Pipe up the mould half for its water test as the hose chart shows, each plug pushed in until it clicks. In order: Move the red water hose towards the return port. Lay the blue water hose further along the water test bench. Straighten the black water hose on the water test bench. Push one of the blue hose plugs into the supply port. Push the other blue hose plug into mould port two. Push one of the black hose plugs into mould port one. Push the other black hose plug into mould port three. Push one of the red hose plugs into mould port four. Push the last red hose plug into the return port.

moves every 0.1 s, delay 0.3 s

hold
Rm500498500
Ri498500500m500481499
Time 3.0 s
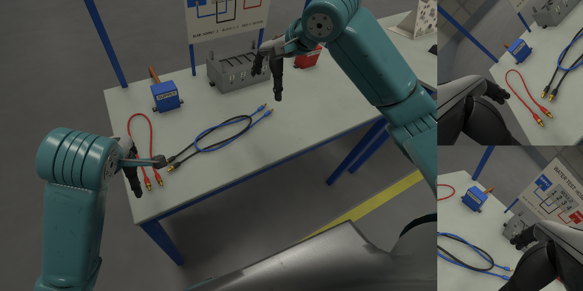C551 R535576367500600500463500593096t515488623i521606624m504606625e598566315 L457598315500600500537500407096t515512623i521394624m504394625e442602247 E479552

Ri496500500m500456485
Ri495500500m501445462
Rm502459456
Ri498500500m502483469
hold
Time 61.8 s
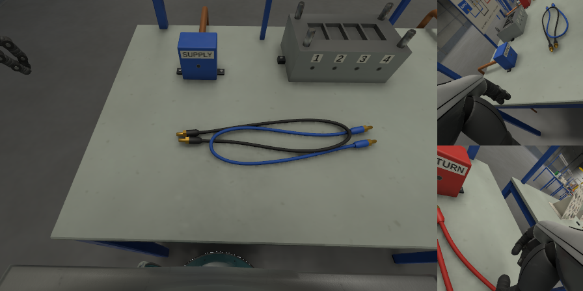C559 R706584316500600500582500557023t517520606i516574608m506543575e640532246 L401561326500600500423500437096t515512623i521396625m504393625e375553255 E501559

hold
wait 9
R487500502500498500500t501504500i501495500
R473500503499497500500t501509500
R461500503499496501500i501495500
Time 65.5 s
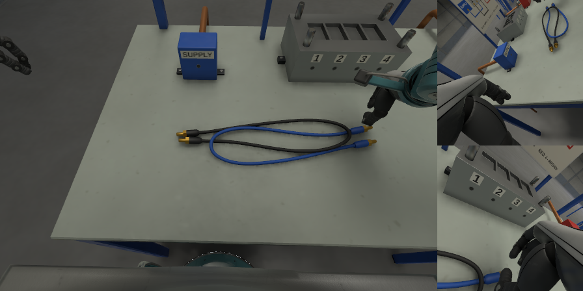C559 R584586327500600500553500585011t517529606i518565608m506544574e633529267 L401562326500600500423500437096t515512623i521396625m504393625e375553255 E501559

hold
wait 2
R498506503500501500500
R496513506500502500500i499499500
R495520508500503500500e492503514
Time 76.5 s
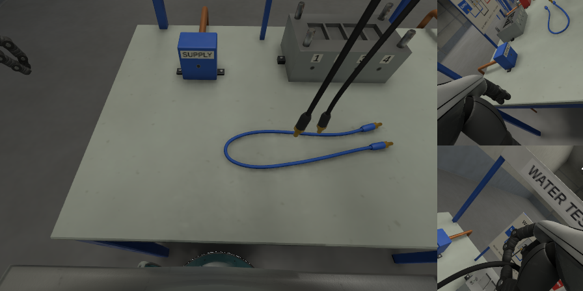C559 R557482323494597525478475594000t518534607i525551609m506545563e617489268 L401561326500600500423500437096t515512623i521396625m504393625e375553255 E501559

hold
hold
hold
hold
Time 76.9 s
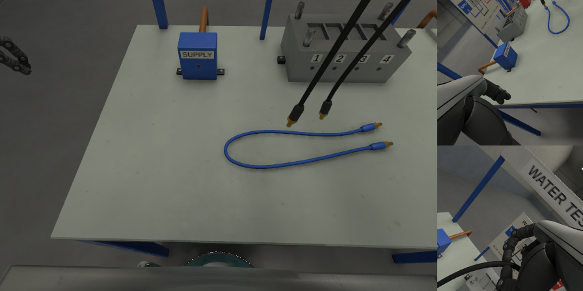C559 R557482323494597525478475594000t518534607i525551609m506545563e617489268 L401561326500600500423500437096t515512623i521396625m504393625e375553255 E501559

hold
hold
hold
hold
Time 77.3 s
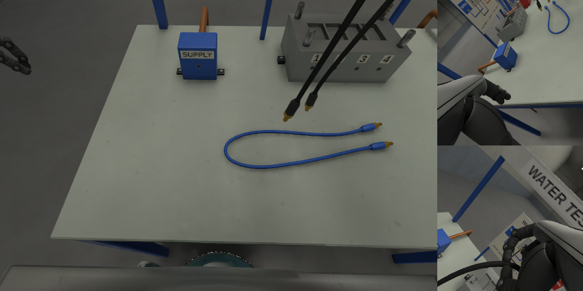C559 R557482323494597525478475594000t518534607i525551609m506545563e617489268 L401561326500600500423500437096t515512623i521396625m504393625e375553255 E501559

hold
hold
hold
hold
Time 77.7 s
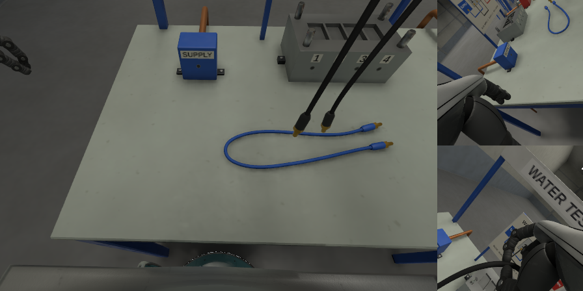C559 R557482323494597525478475594000t518534607i525551609m506545563e617489268 L401561326500600500423500437096t515512623i521396625m504393625e375553255 E501559

hold
hold
hold
hold
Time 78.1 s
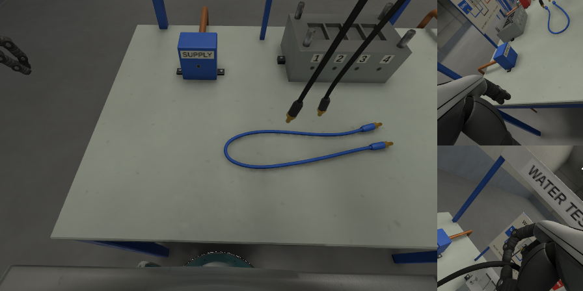C559 R557482323494597525478475594000t518534607i525551609m506545563e617489268 L401561326500600500423500437096t515512623i521396625m504393625e375553255 E501559

hold
hold
R510502503501504501500
R522505506502508501500
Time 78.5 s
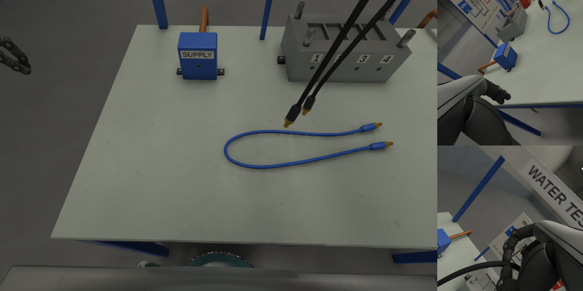C559 R557482323494597525478475594000t518534607i525551609m506545563e617489268 L401561326500600500423500437096t515512623i521396625m504393625e375553255 E501559

R533507508502511501500
R538508509502513500500
R540509509502514500500e514511488
R541508509502514500500e514511487
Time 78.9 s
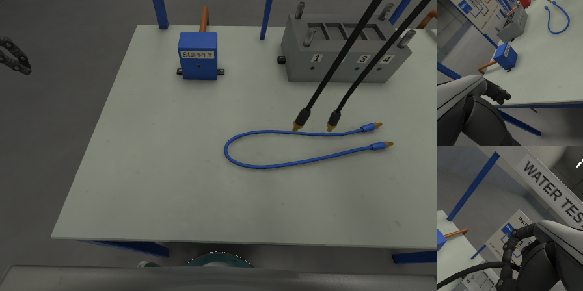C559 R563484325495596527485473595000t518534607i525551609m506545563e620493266 L401561326500600500423500437096t515512623i521396625m504393625e375553255 E501559

R542508509502514500500
R541509510502515500500
R541510510502515499500
R540511509502514499500
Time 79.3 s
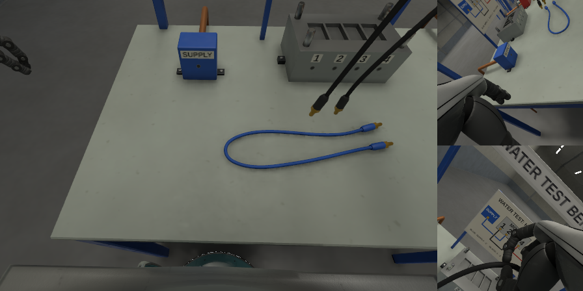C559 R581488329501595530505470595000t518534607i525551609m506545563e626498261 L401562326500600500423500437096t515512623i521396625m504393625e375553255 E501559

R540513507502514499500
R539516506502515499500
R538519505501514499500
R537521505500514500500e508513491
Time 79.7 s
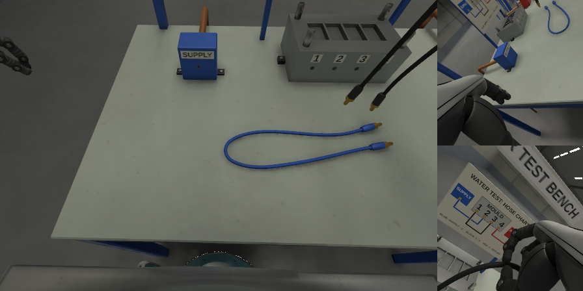C559 R599492333508594532525467591000t518534607i525551609m506545563e630504258 L401562326500600500423500437096t515512623i521396625m504393625e375553255 E501559

R536523503500514500500e508513489
R535524500500513500500
R535525497500512500500
R536525496500512500500
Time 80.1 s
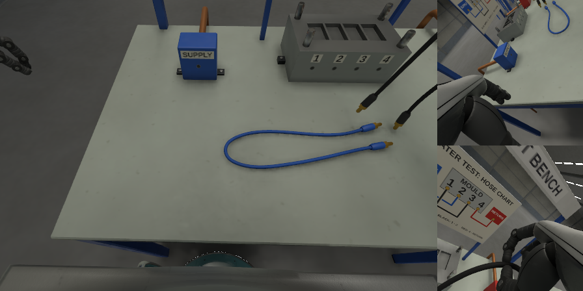C559 R616501336515594530544466583000t518534607i525551609m506545563e634510255 L401562326500600500423500437096t515512623i521396625m504393625e375553255 E501559

R536524493499512500500
R535524491499512501500
R535524489499511501500
R534524487498510501500
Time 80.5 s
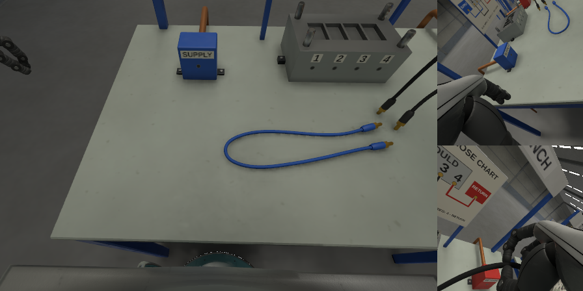C559 R632511334521594527559466574000t517534607i525551609m506545563e637517250 L401561326500600500423500437096t515512623i521396625m504393625e375553255 E501559

R532524484498510501500
R530525481498510502500
R527525478498510502500
R525526475498510503500
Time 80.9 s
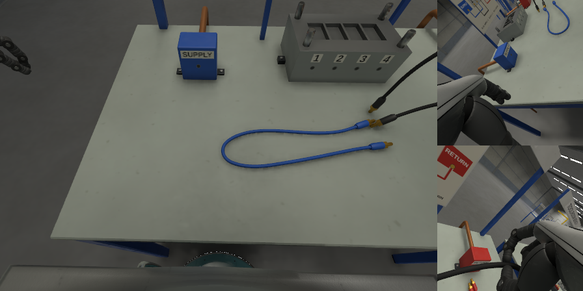C559 R647522329523595521570469564000t517534607i525551609m506545563e640524244 L401561326500600500423500437096t515512623i521396625m504393625e375553255 E501559

R523526474498510503500
R521526473497509503500
R520526472497509504500
R519526471498509504500e498518479
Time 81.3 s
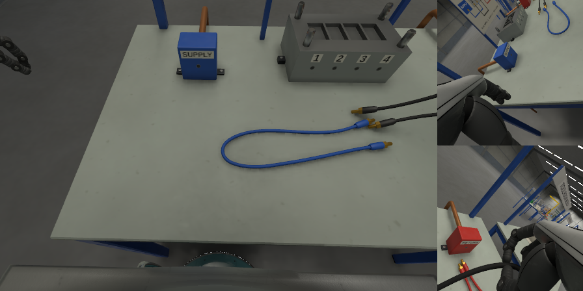C559 R659533319521596515580474553000t517534607i525551609m506545563e641531235 L401561326500600500423500437096t515512623i521396625m504393625e375553255 E501559

R519527471498509504500e497519480
R518527471498509504500e497516480
R516528471498509504500e495516480
R513531472498510504500
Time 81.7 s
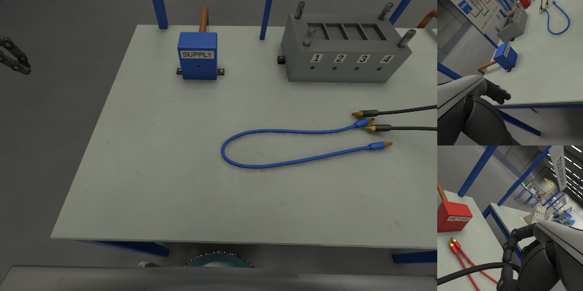C559 R667544306518598509588480542000t517534607i525551609m506545563e640538225 L401561325500600500423500437096t515512623i521396625m504393625e375553255 E501559

R511531473498510504500
R509534472498510505500
R506534473498510505500
R504534474499510504500
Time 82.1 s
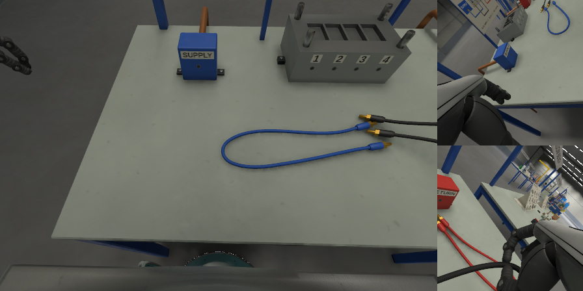C559 R674558294513599505595487530000t517534607i525551609m506545563e638546217 L401562326500600500423500437096t515512623i521396625m504393625e375553255 E501559

R503534475499509504500e491514482
R503536475499509504500e490515483
R503537477499509504500
R502538479500508504500
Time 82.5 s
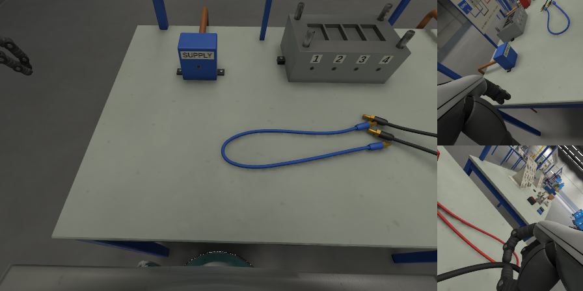C559 R676573282506600501599494515000t517534607i525551609m506545563e635551208 L401562326500600500423500437096t515512623i521396625m504393625e375553255 E501559

R500540483500507502500
R499540487500506501500e491511490
R499533491500505500500e493511494
R499524494500503500500
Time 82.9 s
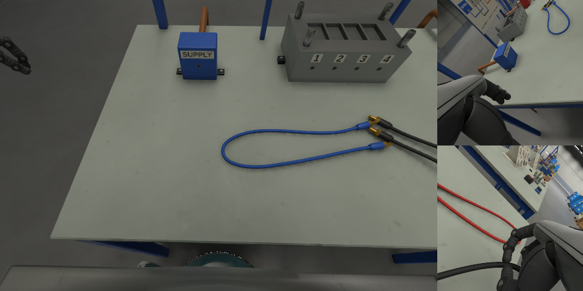C559 R677589272501600500600499503000t517534607i525551609m506545563e630555201 L401561326500600500423500437096t515512623i521396625m504393625e375553255 E501559

R499513497
hold
hold
hold
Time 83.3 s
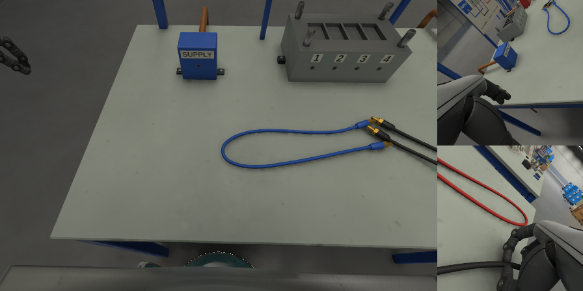C559 R677602268500600500600500497000t517534607i525551609m506545563e628558199 L401561325500600500423500437096t515512623i521396625m504393625e375553255 E501559

Rt501505497
R501499500i495496497m500499504
R501493500t500499499i494506499m500498507
R500486500t500491499i494516499m500499507
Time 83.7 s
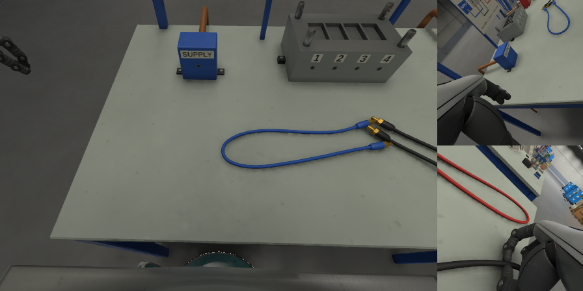C559 R677602268500600500600500497000t517534607i525551609m506545563e628558199 L401561325500600500423500437096t515512623i521396625m504393625e375553255 E501559

R500479500t500485501i496523499m500500506
R500474500t500488500i497518499m500500506
R500472500i499508500m500500504
R500473500e503497504
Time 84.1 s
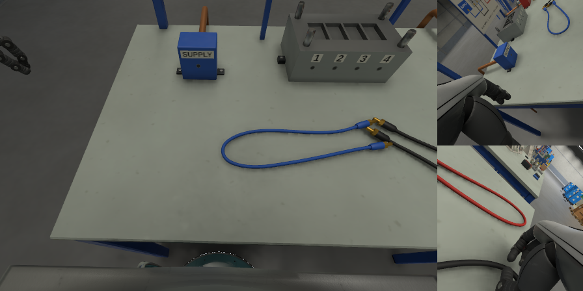C559 R677597268500600500600500497014t517526606i518567608m506544570e629557199 L401561325500600500423500437096t515512623i521396625m504393625e375553255 E501559

R500478500i500499500e503499506
R500485501
R500492501
hold
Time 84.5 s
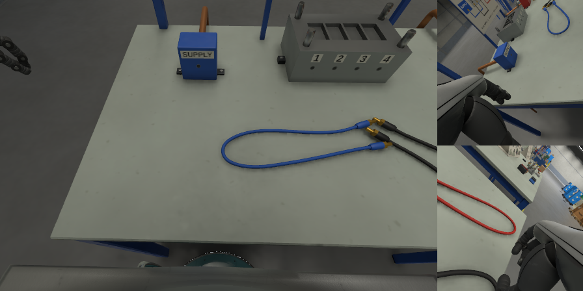C559 R677586268500600500600500497024t517520606i517575608m506543574e630555201 L401561326500600500423500437096t515512623i521396625m504393625e375553255 E501559

hold
hold
hold
hold
hold
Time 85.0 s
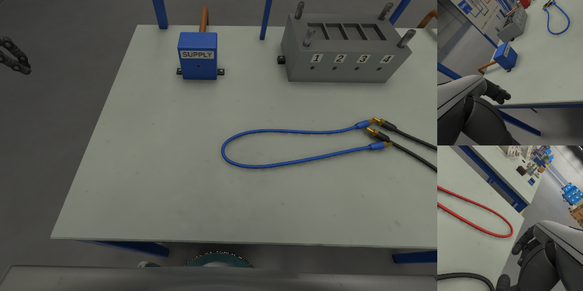C559 R677583269500600500600500497024t517520606i516574607m506543574e631555201 L401561326500600500423500437096t515512623i521396625m504393625e375553255 E501559

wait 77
R500500499500500501500t500503500i500496500
Rt501509500i501490500
R499503502500497500500t499501500i500499500
R498506505500492500500t500503499i501498499m500500497
R497509506500488500500t500501500i500496500m501500500
R496511507500485500500i500496500m500500501
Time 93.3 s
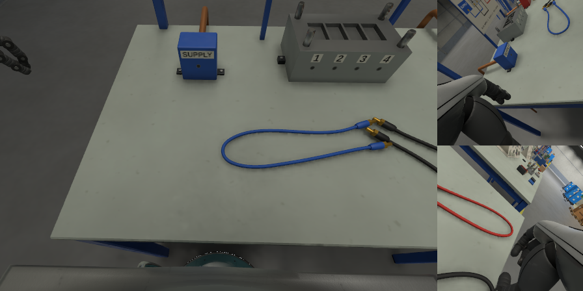C559 R677584269500600500600500498016t517525606i517568608m506543574e631555201 L401561326500600500423500437096t515512623i521396625m504393625e375553255 E501559

R496512509500484500500t500503501i500497501
R496512509501484500500t500499500e495505495
R496512508501484500500t500502499i500497499m500500499e495505495
R496512508500484500500t500503500i500499500m500501500e496504496
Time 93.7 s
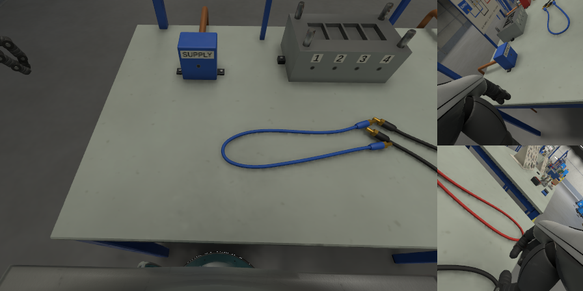C559 R675588272500600499598500519013t517526606i517566608m506543574e629555199 L401561326500600500423500437096t515512623i521396625m504393625e375553255 E501559

R497513509500484500500t500501500i500498499m500500499
R497515509501485500500t501501500i500501500m500500501
R496519508500486500500
R496521507500488500500t500501500
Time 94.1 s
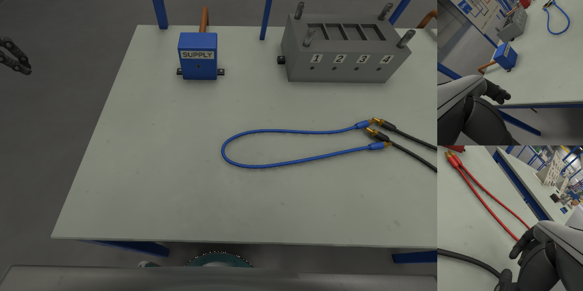C559 R674594276500600500591500542010t517529606i518564608m506544574e627557197 L401562326500600500423500437096t515512623i521396625m504393625e375553255 E501559

R498519504501492500500
R500515501e497506499
R500509500e498505500
Re499503500
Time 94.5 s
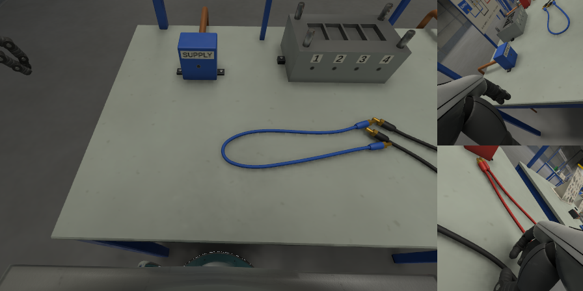C559 R672602279500600500582500557010t518529606i518565607m506543575e627558196 L401562326500600500423500437096t515512623i521396625m504393625e375553255 E501559

Ri500500501
Rt500502501i500498501
Rt500505501i500496501
R500502499499500501500i500496501
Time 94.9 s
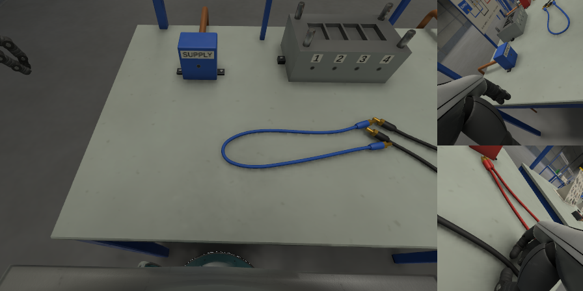C559 R672604279500600500582500558009t517530606i518565607m506543575e626559196 L401561326500600500423500437096t515512623i521396625m504393625e375553255 E501559

Ri500495500
Ri500495501
Rt500501500
Rt500502500i500495501
R499503499t500503500i500495500
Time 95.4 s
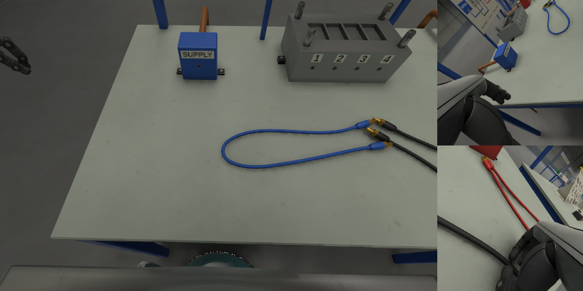C559 R672604279500600500582500558002t517534607i518560607m506543575e626559196 L401561326500600500423500437096t515512623i521396625m504393625e375553255 E501559

Ri500495500
Rt500503499i501495499
Rt500499499i500497499
Rt501501498i501497498m500500499
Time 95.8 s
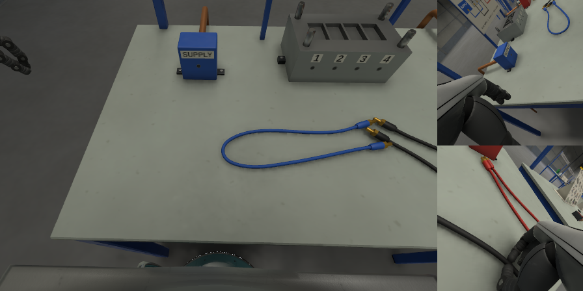C559 R672604279500600500582500558000t517536607i518556608m506543575e626559196 L401561326500600500423500437096t515512623i521396625m504393625e375553255 E501559

Rt501505497i501495497m500500497
Rt500507497i501493497
Rm500500497
Rt500506497m500500497
Rm500500497
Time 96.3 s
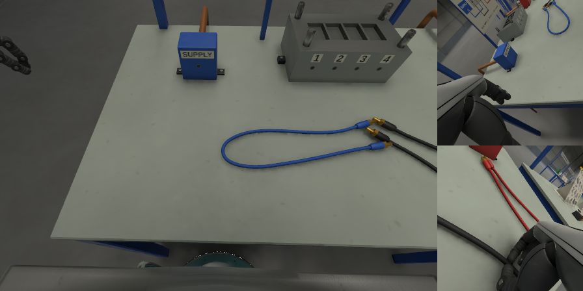C559 R672604279500600500582500558000t518536606i519555607m506544573e626559196 L401561325500600500423500437096t515512623i521396625m504393625e375553255 E501559

Rm500500497
Rm500500497
Rm500500497
R503501498m500500497
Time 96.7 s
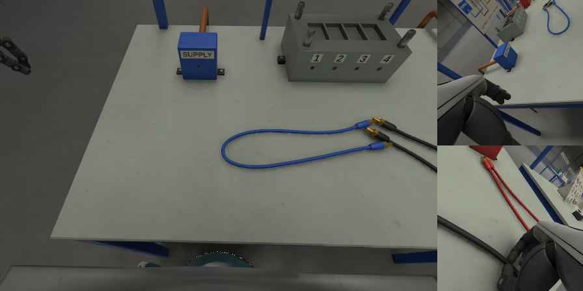C559 R672604279500600500582500558000t518536606i519555608m506544569e626559196 L401561326500600500423500437096t515512623i521396625m504393625e375553255 E501559

R509499497m500500497
R516498496
R521498496m500501498
R520499496
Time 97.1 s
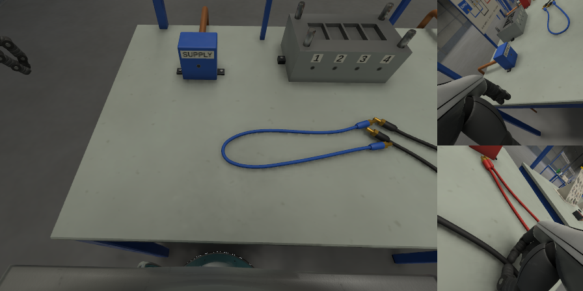C559 R674604278499600500582501558000t518536606i519554608m507544565e627558196 L401561325500600500423500437096t515512623i521396625m504393625e375553255 E501559

R515500496
R508500498
R503499499
hold
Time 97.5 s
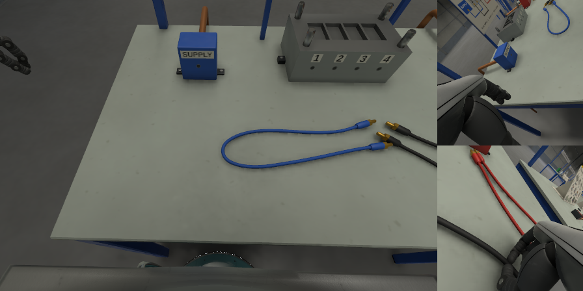C559 R682603276499600500582501558000t518536606i519554608m507545563e628556198 L401561325500600500423500437096t515512623i521396625m504393625e375553255 E501559

R500500500
hold
Rt500506497i501495497
R500500501500500499500t500502498i500500498m500499504
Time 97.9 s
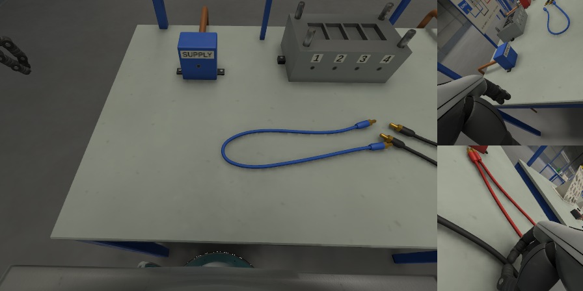C559 R683603276499600500582501558000t518536606i519554608m507545563e628556198 L401561325500600500423500437096t515512623i521396625m504393625e375553255 E501559

R500498501t500500499i500504499m500500507e498505500
R500491500t500492500i499511500m500499510e499502500
R500483500t499486501i498517500
R500476500t499486501i498516500m500499504
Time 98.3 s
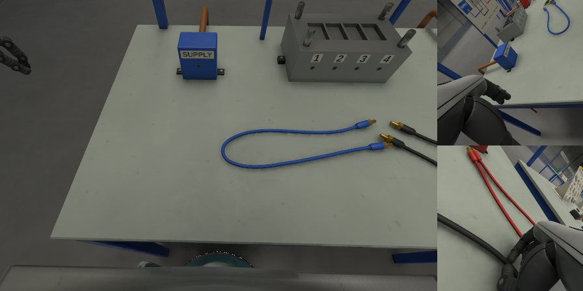C559 R683603276500600500582500558000t518535606i519557607m507544566e628557198 L401561325500600500423500437096t515512623i521396625m504393625e375553255 E501559

R500472500t499491502i499509500m500500502
R500471500t499496500
R500474500e503498504
R500479500500500500500e502499503
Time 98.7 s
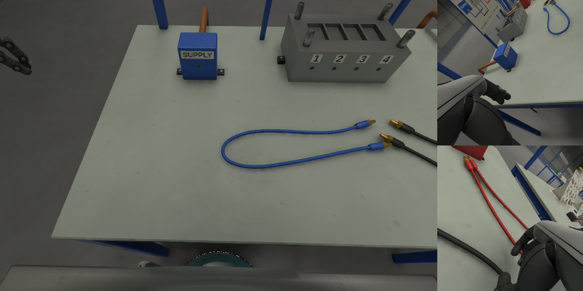C559 R683594276500600500582500558023t517521607i517574607m507543574e629555198 L401562326500600500423500437096t515512623i521396625m504393625e375553255 E501559

R500486500
R500494500
hold
hold
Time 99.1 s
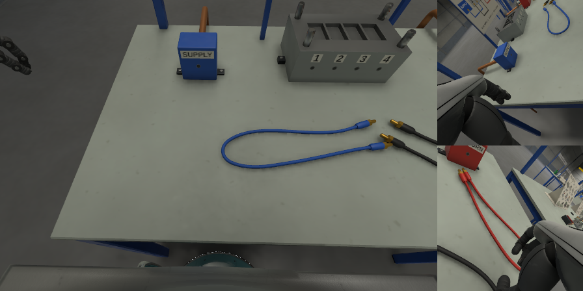C559 R683584276500600500582500558024t516520607i517574608m507543574e630553199 L401561326500600500423500437096t515512623i521396625m504393625e375553255 E501559

R500500500
hold
hold
hold
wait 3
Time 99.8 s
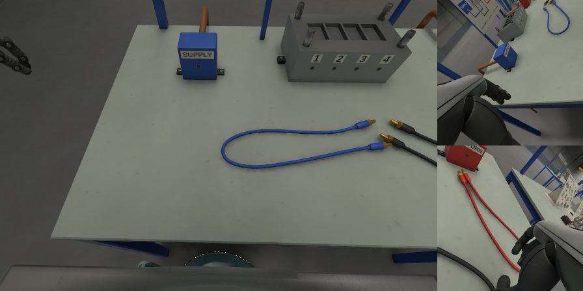C559 R683584276500600500582500558024t516520607i517575608m507543574e630553199 L401562326500600500423500437096t515512623i521396625m504393625e375553255 E501559

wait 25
Ri500500501
Rt501497505i500504507m499500506
Rt503488514i501515516m498506525
Rt501478516i504525515m499530544
Rt498474510i506522508m497552541
Rt497480503i506511502m500550523
Ri504505499m503532505
Ri502503499m503517500
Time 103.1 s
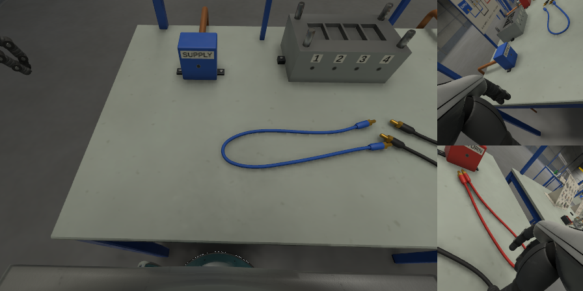C559 R683584276500600500582500558072t517498624i520600625m503570619e630553199 L401562326500600500423500437096t515512623i521396625m504393625e375553255 E501559

hold
hold
R489500507500495500500t500509501i500497500m500492500
R477500515499490500500t500515501i500492500m500487500
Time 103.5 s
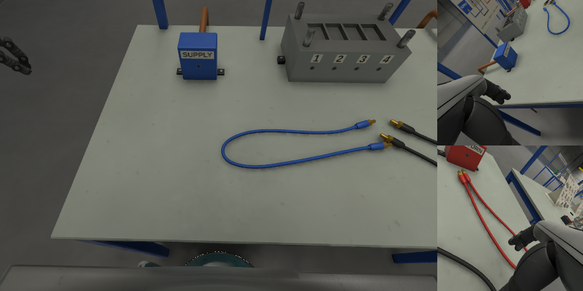C559 R683584276500600500582500558096t515488623i524602625m506605625e630553199 L401562326500600500423500437096t515512623i521396625m504393625e375553255 E501559

R467500521499486499500t500515501i500492499m500487500
R461501525499483499500t500512500i500495498m500488500e502500504
R458501527499482499500t500513500i500493499m500488500e503501506
R457501527499482499500t500514500i500489500m500488500e505498509
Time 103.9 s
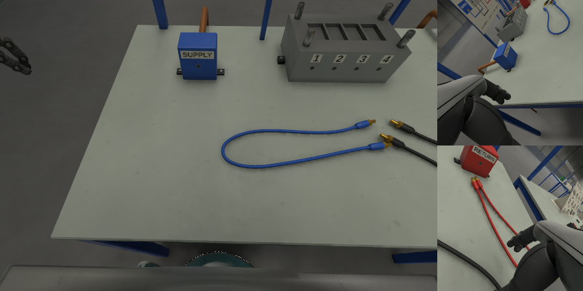C559 R674584282501600499574500568077t516501624i523593626m506594625e630552199 L401562326500600500423500437096t515512623i521396625m504393625e375553255 E501559

R457501527499482499500t500512500i500487500m500488500e506496510
R458501527499482499500t500510500i500488500m500488500e508493515
R458501527499481499500t500509500i500488500m500489500e509491516
R457502527499481499500t500502500i500490500m500495500e509493519
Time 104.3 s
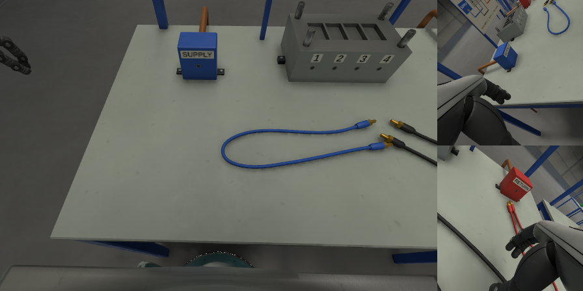C559 R656584293504600498553500585049t515517624i523582625m506579625e632551203 L401561325500600500423500437096t515512623i521396625m504393625e375553255 E501559

R457501528500482499500t500502500i500495500m500497500
R458500527500482499500i501500500
R458501526500482499500t500505499i500499500m500497500
R458501527500482499500t500501500i500499500m500500501
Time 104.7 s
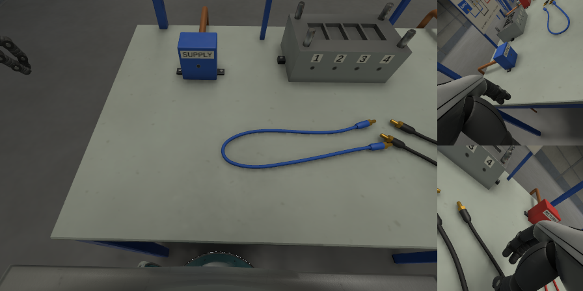C559 R637585305507600498527500596032t515523625i523569625m506570625e637547211 L401561326500600500423500437096t515512623i521396625m504393625e375553255 E501559

R457501527500481499500t500504499i500497499m500498499
R457501527500481499500t499500500i500499500m500501500
R458501526500482499500
R460501526501483499500t500499501
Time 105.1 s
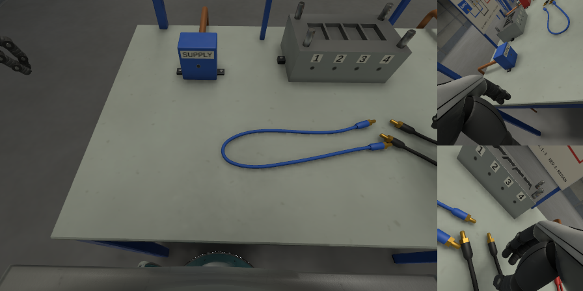C559 R619585317510600500500500600028t515526624i524569625m506568625e640540225 L401562326500600500423500437096t515512623i521396625m504393625e375553255 E501559

R467501521501486499500
R476500515501489499500
R487500507
hold
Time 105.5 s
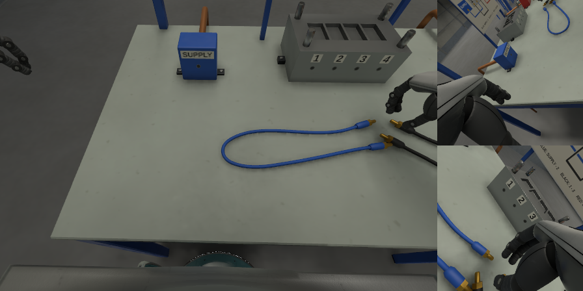C559 R602586328511599503475500597028t515526625i524568625m506569625e641532241 L401562326500600500423500437096t515512623i521396625m504393625e375553254 E501559

R500500500
hold
hold
hold
R497507502500499500500
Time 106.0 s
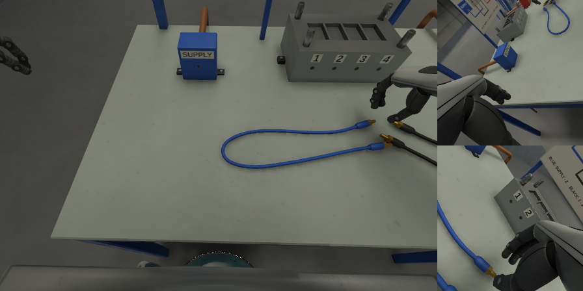C559 R598586330512599504470500596028t515526625i524568625m506569625e640531244 L401562326500600500423500437096t515512623i521396625m504393625e375553255 E501559

R493515503
R490523503
R490527503499500501500
R494524502
R498518500
